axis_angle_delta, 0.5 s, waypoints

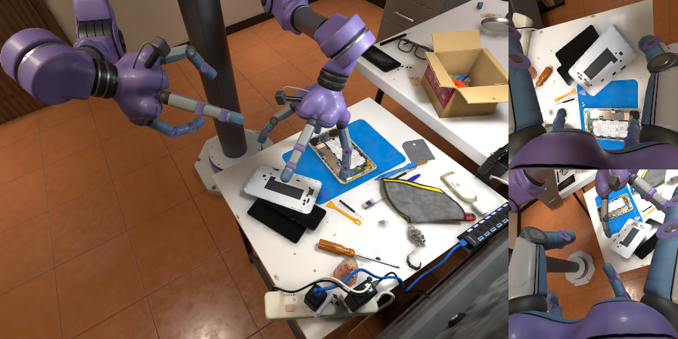R 617 -140 304, -15 75 -64, 39 -55 -74, 80, tips 0 -57 179, 145 0 159, 0 43 179, -145 0 159. L 719 50 130, 16 -42 -89, -75 -64 16, 195, tips 0 110 179, 145 0 159, 0 -110 179, -145 0 159. Camera 1114 -172 689, -58 14 -80, 36 93 -10

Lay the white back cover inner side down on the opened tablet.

right position: 0.0 0.0 0.0; rotation: 0.85 0.52 -0.08 0.5; gripper: 4.6; thumb: 0.0 2.5 0.0; index: 0.2 0.0 -0.1; middle: 0.0 -1.1 0.0; ring: -0.2 0.0 -0.1
left position: -0.1 -0.8 -1.9; rotation: 0.77 0.62 0.13 2.5; thumb: 0.0 0.0 0.0; index: 0.2 0.0 -0.1; ring: -0.2 0.0 -0.1
